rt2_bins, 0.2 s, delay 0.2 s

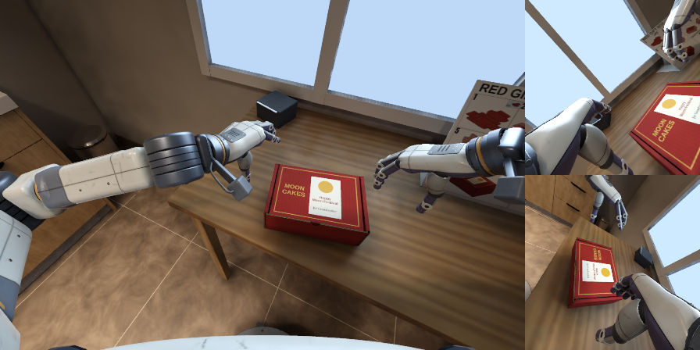R 380 -279 168, -3 -3 -100, 73 69 -4, 71, tips 15 5 126, 21 90 126, 4 92 125, -13 93 122, -27 93 108. L 478 3 171, 34 -27 -90, -70 56 -44, 96, tips 15 13 123, 21 -105 124, 4 -106 126, -12 -107 121, -28 -104 102. Base. Head 0 50. Camera 128 -1 528, 64 0 -77, 0 -100 0

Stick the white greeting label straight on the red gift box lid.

0 128 152 120 124 131 137 72 128 129 128 128 129 128 128 128 128 128 128 128 128 128 128 124 110 120 127 127 135 0 128 128 128 128 128 128 128 128 128 128 128 128 128 128 128 128 128 128 128 128
